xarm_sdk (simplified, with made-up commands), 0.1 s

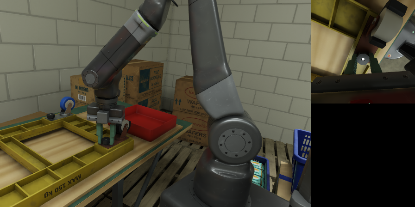R 408 145 79, 0 0 -100, -76 -66 0, 29. Base. Camera -125 479 413, 66 -69 -30, -70 -71 8
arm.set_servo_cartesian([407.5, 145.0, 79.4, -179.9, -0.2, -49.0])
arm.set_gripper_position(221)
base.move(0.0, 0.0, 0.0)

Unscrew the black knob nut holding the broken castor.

arm.set_servo_cartesian([407.4, 144.6, 79.6, -179.9, -0.2, -22.5])
arm.set_gripper_position(0)
base.move(-0.1, 0.1, 0.0)
